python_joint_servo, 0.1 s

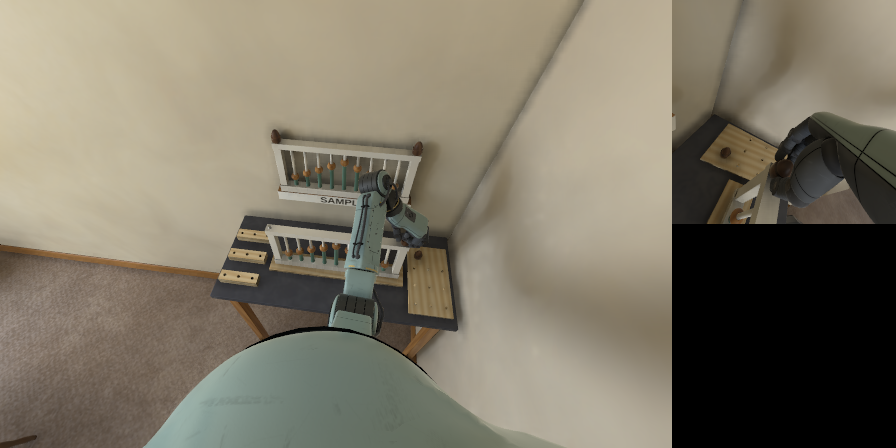R joints 21 28 82 -40 -109 82, 568 -317 1058, 1 -1 -100, -44 -90 1, 24, tips 19 34 149, 31 77 150, 8 76 150, -14 52 67. Torso joints 830. Base. Head -9 53. Camera 104 -11 1803, 60 -10 -79, -16 -99 0
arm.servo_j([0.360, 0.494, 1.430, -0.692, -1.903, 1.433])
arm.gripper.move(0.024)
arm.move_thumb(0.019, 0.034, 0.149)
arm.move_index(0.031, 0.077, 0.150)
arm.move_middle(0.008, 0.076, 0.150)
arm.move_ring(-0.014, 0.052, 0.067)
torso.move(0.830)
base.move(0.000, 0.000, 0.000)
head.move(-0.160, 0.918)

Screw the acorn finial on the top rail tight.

arm.servo_j([0.367, 0.466, 1.483, -0.678, -1.860, 1.321])
arm.gripper.move(0.025)
arm.move_thumb(0.019, 0.033, 0.149)
arm.move_index(0.031, 0.078, 0.150)
arm.move_middle(0.009, 0.077, 0.150)
arm.move_ring(-0.014, 0.050, 0.068)
head.move(-0.159, 0.918)
